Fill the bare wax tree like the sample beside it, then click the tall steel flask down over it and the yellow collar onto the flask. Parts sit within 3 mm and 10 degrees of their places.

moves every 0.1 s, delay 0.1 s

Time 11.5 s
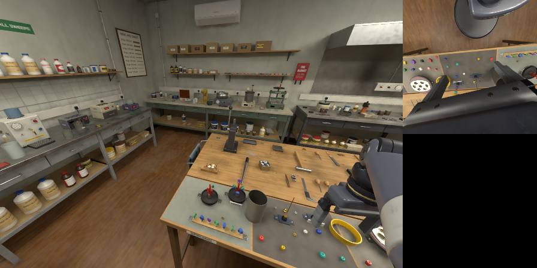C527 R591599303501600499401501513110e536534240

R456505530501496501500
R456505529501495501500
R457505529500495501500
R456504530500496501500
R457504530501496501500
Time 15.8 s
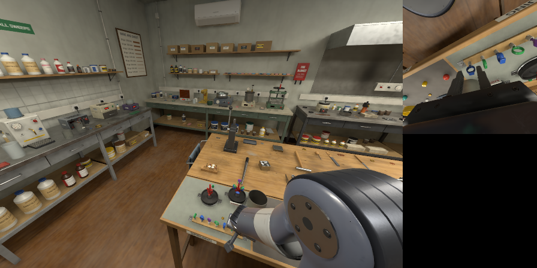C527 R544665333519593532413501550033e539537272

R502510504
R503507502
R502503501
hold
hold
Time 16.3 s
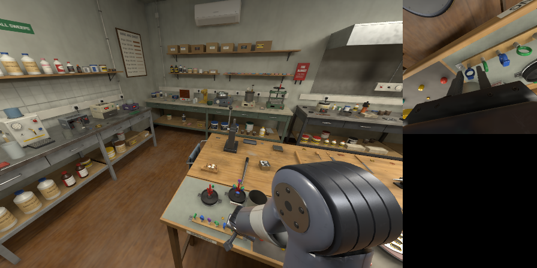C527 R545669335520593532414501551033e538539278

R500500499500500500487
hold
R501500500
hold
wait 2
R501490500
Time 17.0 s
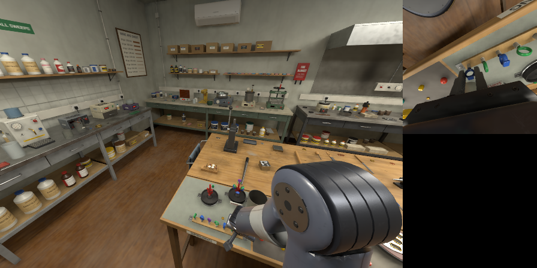C527 R545669335520593532414501551023e538540278

R500479501500499499500
R497471506498495499500
R492466512495491499500
R487464518493487500500
R484464521492485500500
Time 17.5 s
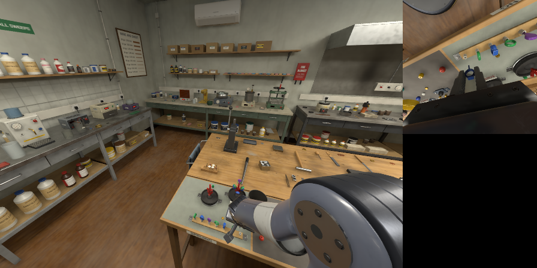C527 R543657338519594530411503545023e539536268

R483467524492485499500
R482469526491484499500
R482473527491484499500
R481476527492484499500
R480480528492484499500
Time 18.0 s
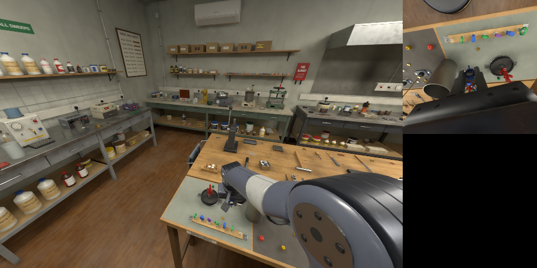C527 R534639351512598518402509516023e538537270

R480483529492485499500
R479488530492485500500
R478492531492485500500
R477497532492484499500
R478503532492484499500
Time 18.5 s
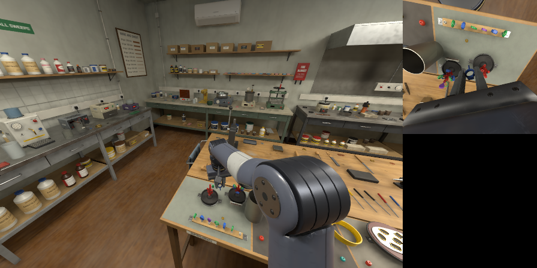C527 R522631368509599505402510485023e533544287

R478510532492485499500
R479516530493485499500
R481524527493485500500
R483530524492485500500
R488536519492485499500
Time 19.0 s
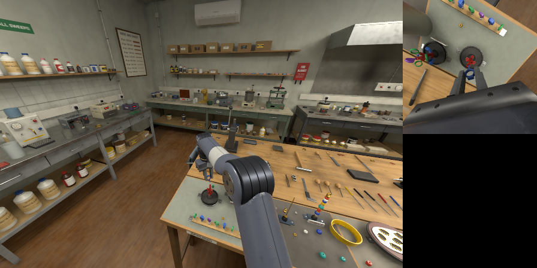C527 R510638385511599493411507455023e525562310

R493540512493485499500
R500536503495488500500
R505527496496492500500
R505513495
hold
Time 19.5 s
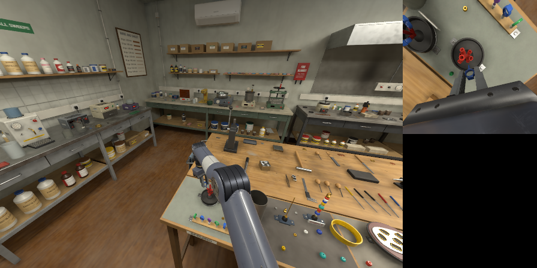C527 R507657390515597483424500435023e520579321

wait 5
R500499499
hold
hold
hold
R502500497
R504501496
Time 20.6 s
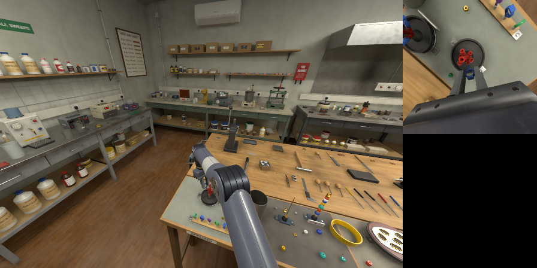C527 R507658390515597483424500434023e520579322

R504502497
R503504497
R503505496
R503504496
R503503497
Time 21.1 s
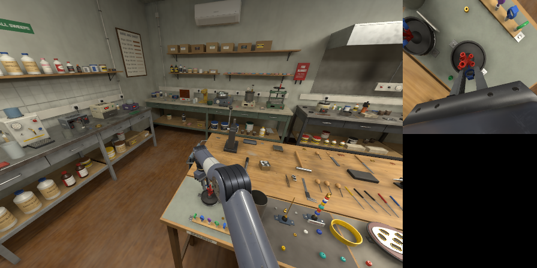C527 R509661389515597483424500434023e521578321

R503502497
hold
hold
R501500498500500500510
R501500498500500500508
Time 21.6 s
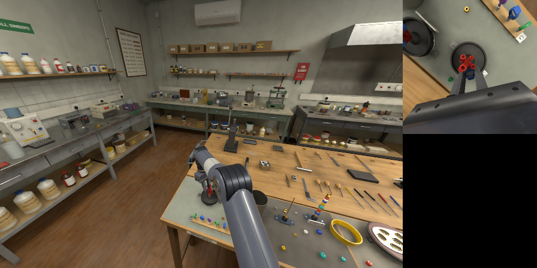C527 R509662388515597483424500434023e521577321

hold
hold
R501499499
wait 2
R499489501
R497477502500500500493
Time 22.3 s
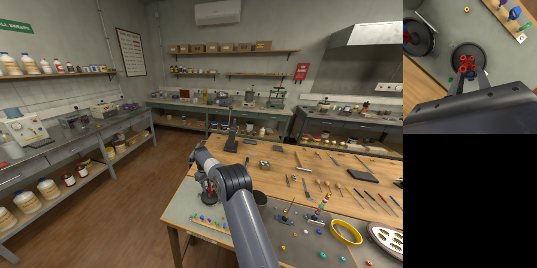C527 R510662388515597483424500434031e521577321

R495468500501498501500
R494467495502496502500
R493471482503494503500
R492478468503492504500
R493489458503491505500
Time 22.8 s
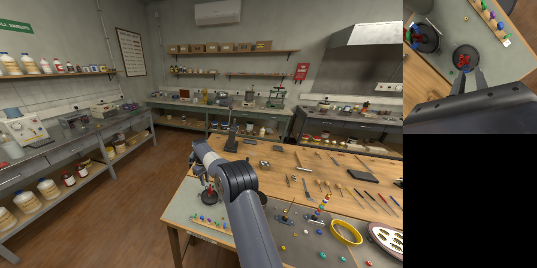C527 R506646383513598487429500429024e521568314

R494501454503492505500
R495510452504491505500
R496516453504491505500
R497522456503491505500
R497526462503492505500
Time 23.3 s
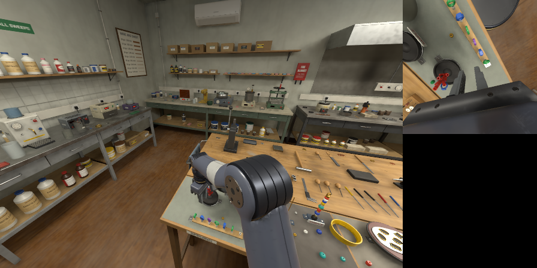C527 R502650359505600496443500418024e524550295

R499526474502494504500
R501522486501496502500
R501513494
R500504497500499501500
hold
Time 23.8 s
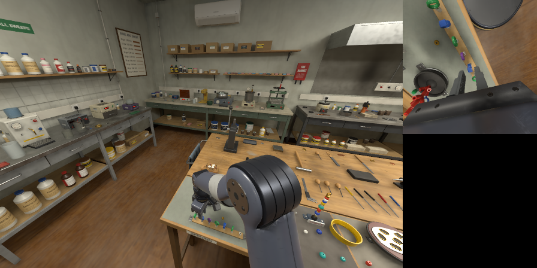C527 R501662350501600500450500414024e524547291

hold
R501503500500501500500
R501508501
R501510500
R501509499
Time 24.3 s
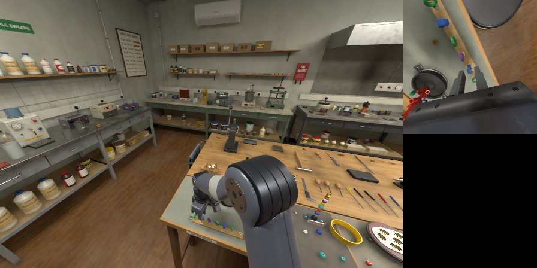C527 R501664350500600499450500414024e524548292

R501506499
R501503499
hold
hold
R501499500501500500485
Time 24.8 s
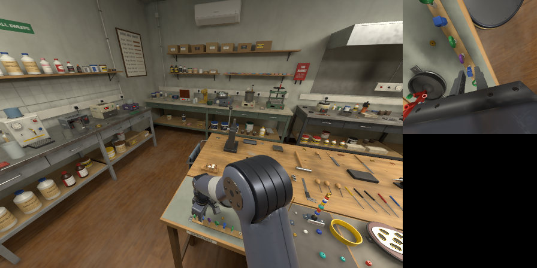C527 R501667350500600499450500414024e523549293

hold
hold
R500500499
hold
R501500499500500500497
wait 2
R501490499
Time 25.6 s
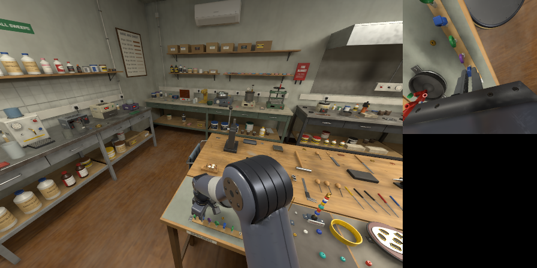C527 R501667350500600500450501414011e523549293

R501481500
R502477504504499499500
R504479509508498496500
R506483515512496494500
R508487520514495494500
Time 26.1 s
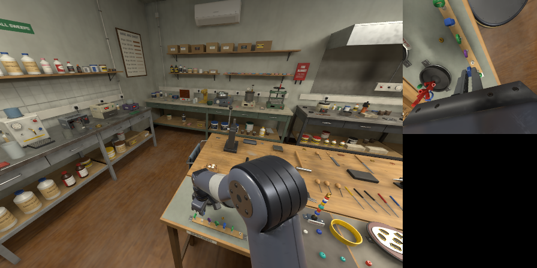C527 R502658352503600506451507413011e525546288

R508491521515495494500
R508493522515495493500
R508494522515495493500
R509496522515495493500
R509499523515495493500
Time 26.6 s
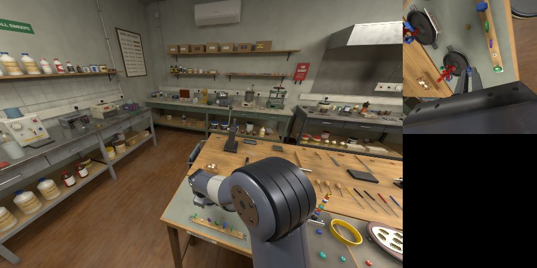C527 R506653364514593534462536415011e524544285

R508502523514496494500
R507507518511497496500
R505509513507498497500
R503506507
R502501502501499500500
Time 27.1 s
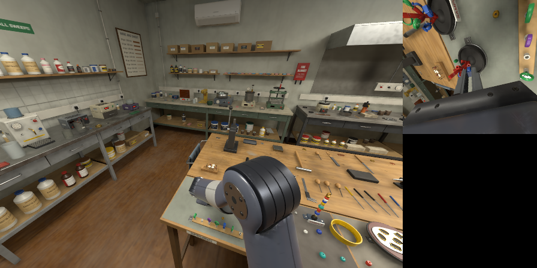C527 R510656375520582554473558423011e522547290

hold
hold
R501501500501501500500
R502502502
R502503502
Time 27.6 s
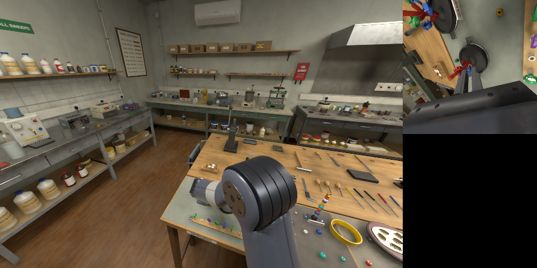C527 R510656376520581555473559424011e522548290

R502503502
R502504502
R502504503
R502504503
R502503501
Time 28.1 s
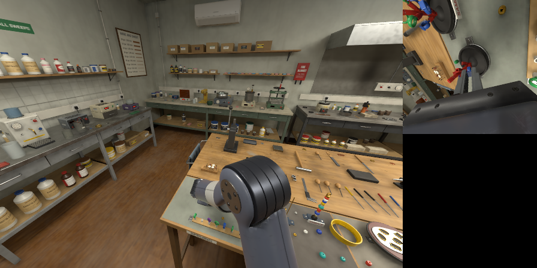C527 R511659378520581555473559424011e522549293

R501501500
hold
hold
R501500500500500500506
hold
hold
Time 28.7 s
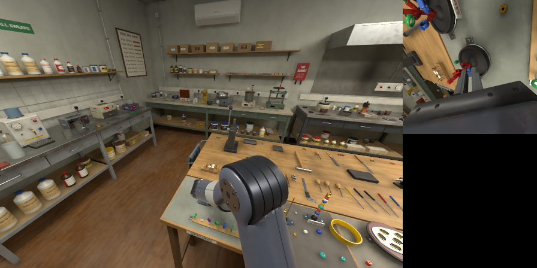C527 R511660378520581555473559424014e522550293

hold
hold
hold
R499491492499500500500
R498483484498501500516
R503484477493504499500
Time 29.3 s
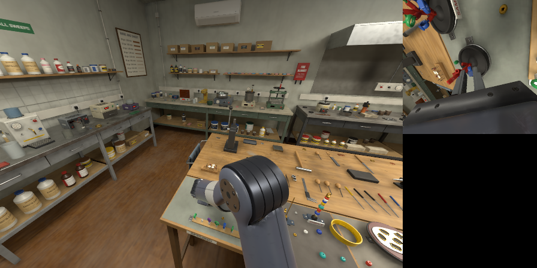C527 R511658377521581555473559424017e522549292

R509491473487507498500
R511497471484508499500
R512500470483508499500
R514503471482508499500
R514504473483508498500
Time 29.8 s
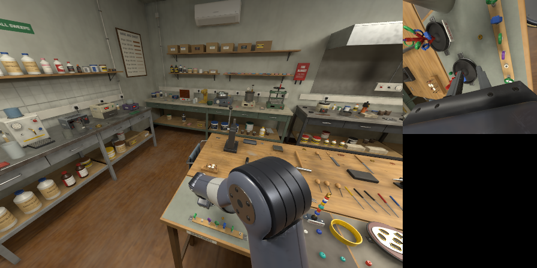C527 R514654363527591532464540416033e524545286

R514506474483507498500
R514507473482508499500
R516509474483508499500
R516511475484507498500
R514512479486506498500
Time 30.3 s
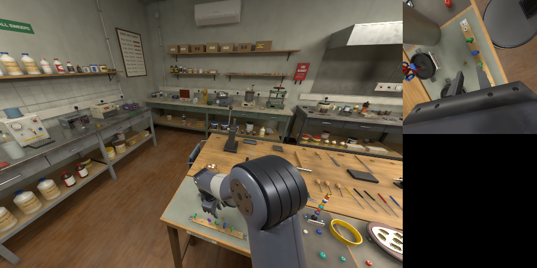C527 R521658348531595497452512413033e526547290

R510512485490505499500
R506508492
hold
R501500499499500500500
hold
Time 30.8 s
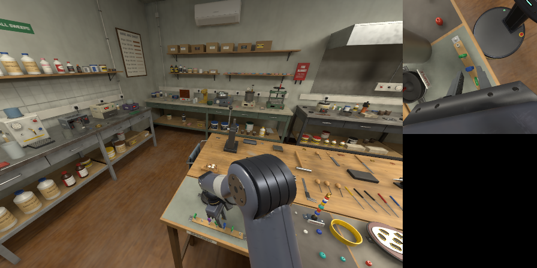C527 R526663341531593480446500416033e526550295

hold
R502504499501500500500
R504508498
R505511497
R505511497501499500500
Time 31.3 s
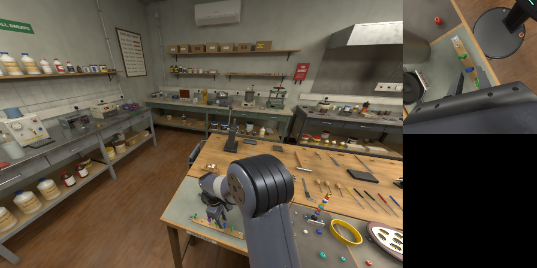C527 R526665341532593480446500416033e526551296

R503507498
R502504499
hold
hold
R501499499500500500486
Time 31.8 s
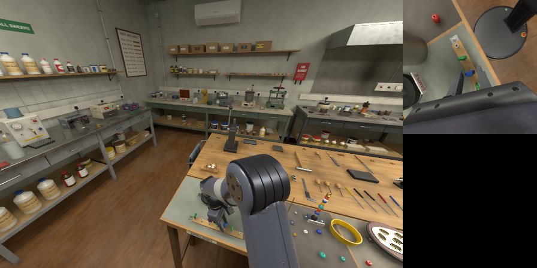C527 R528669341532593481447501415033e526552298

hold
hold
hold
hold
hold
R501490499
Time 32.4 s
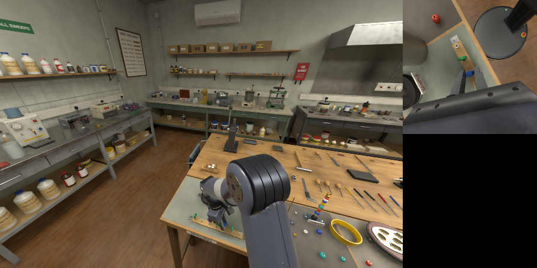C527 R528669340532593481447501415023e526552298

R501480500
R500479506501497503500
R499482513501493506500
R499485522501490509500
R498488528502488511500
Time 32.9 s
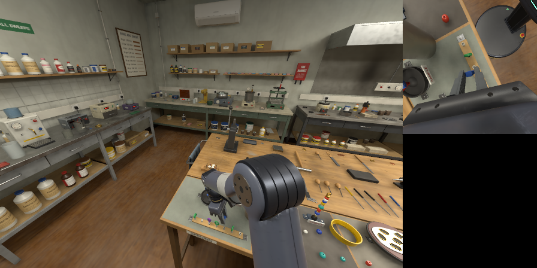C527 R527660345527595484453498412023e528548294

R498492530503487512500
R498494529503486511500
R498494528503486511500
R498495528503487512500
R498496527503487512500
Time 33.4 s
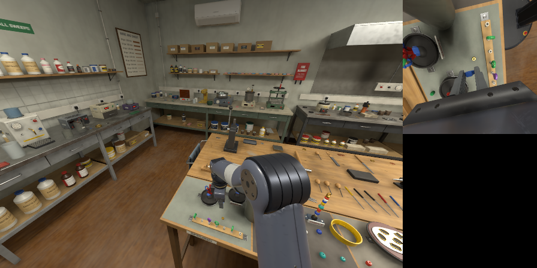C527 R526656361509599493478495403023e532549296

R498497528503486512500
R497498528503486511500
R496499529502487511500
R495500529502487511500
R494502528503488511500
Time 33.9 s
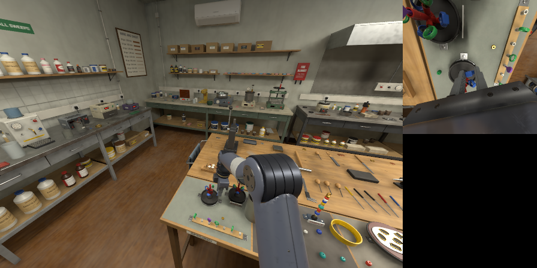C527 R524655377488599497504497400023e537555304

R493506521503491509500
R492509511501494505500
R495506504501497502500
R499501500501499501500
hold
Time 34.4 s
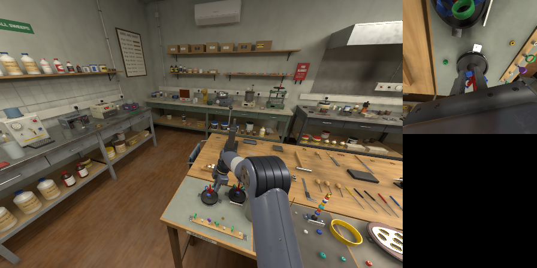C527 R521658386478597498518502402023e538562312

hold
R499501498
R498502498
R497503498
R497503498
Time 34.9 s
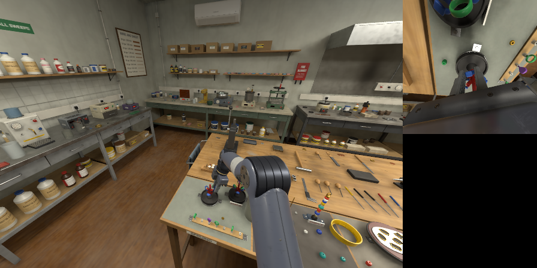C527 R520659385477597498518502402023e538562312

R497504498
R497505498
R497504498
R498502498
hold
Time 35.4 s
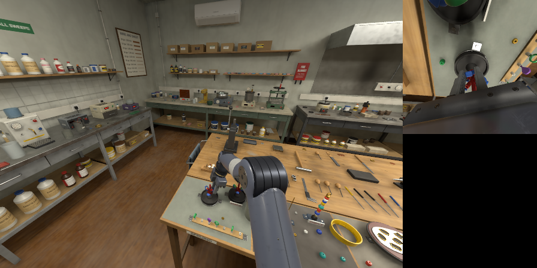C527 R518662385477597498517502402023e537563313

R500500498
hold
hold
R500500498499500500510
R500500498499500500508
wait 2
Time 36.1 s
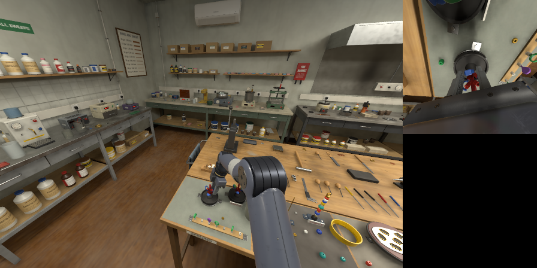C527 R518662385478597497517501402031e537563313

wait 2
R503489500
R506479499500501501487
R506478493501503502500
R505483485501506503500
R505490474500511504500
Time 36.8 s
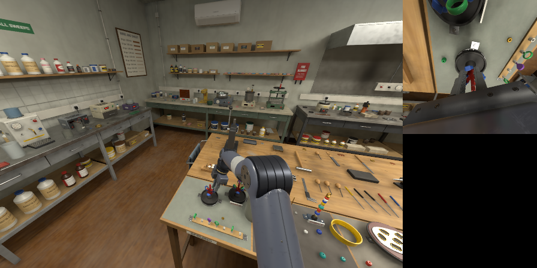C527 R520656384476597498515502401018e538560310

R505497467500514506500
R504500464501516507500
R503502465501516506500
R502504466501516506500
R502505467501516507500
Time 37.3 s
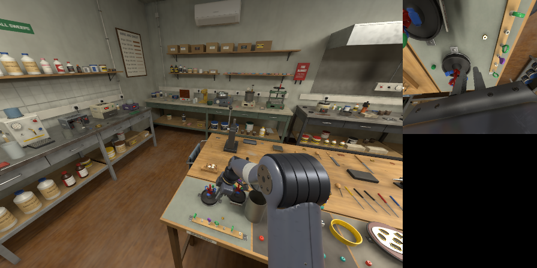C527 R521654367467594507489504401018e541548296

R502506467501516507500
R501507467501516507500
R500509466500515507500
R500510468500514506500
R498512477500511504500
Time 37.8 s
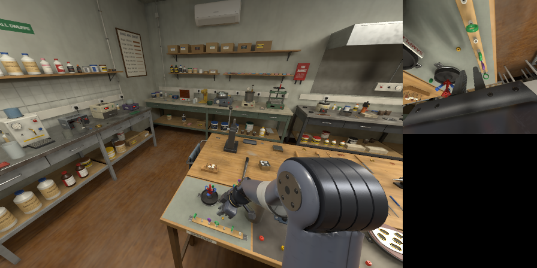C527 R521658349458589521459502409018e543541283

R496513486500508503500
R497508494
R499502497500501501500
hold
hold
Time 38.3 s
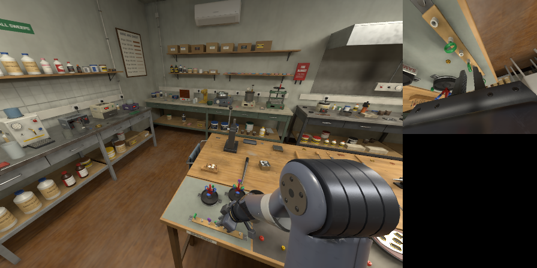C527 R520663343457586526448500415018e543541282

R499504502
R496508503
R495510503
R495510503
R497508502
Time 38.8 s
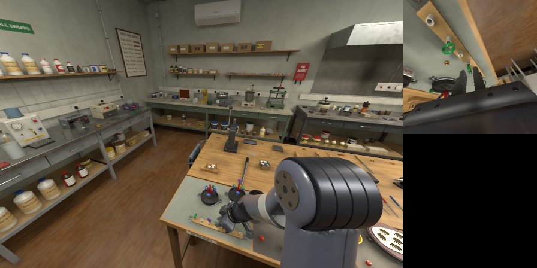C527 R518666344457586526448500415018e543543285

R498503501
hold
hold
R501500500501499500482
hold
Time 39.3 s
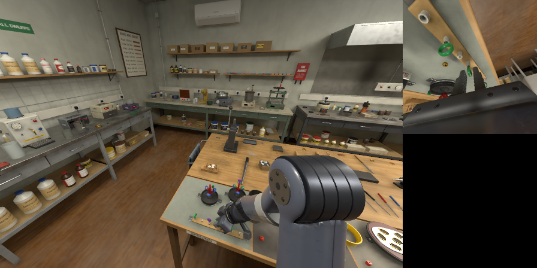C527 R517668345457586526448500415018e542544288

R500500499500500500500
hold
hold
hold
R501490500
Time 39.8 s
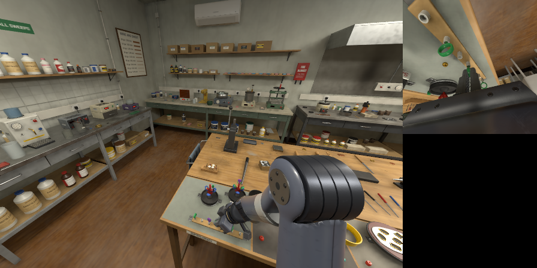C527 R517668345457586527448500415006e542544288

R501480501
R500477507498499501500
R500478515494498503500
R500479527491497504500
R500480536488496505500
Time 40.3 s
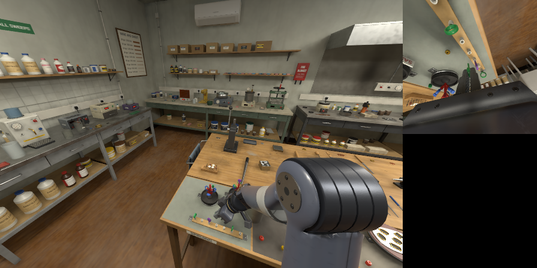C527 R517658350454586520450494414006e543542284

R500481541486495506500
R499482543486495507500
R499484544486495508500
R498485544486495508500
R497487544487495507500
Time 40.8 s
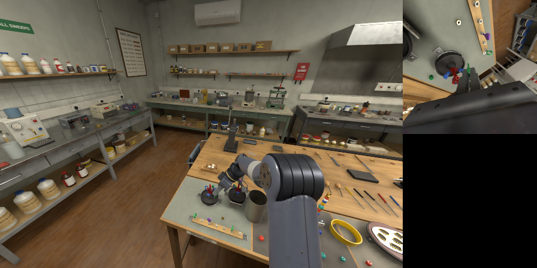C527 R517648373443582493461465415006e545553303

R496490542488495507500
R496494536490496506500
R496499528492497505500
R495505514495498504500
R495511502497499503500
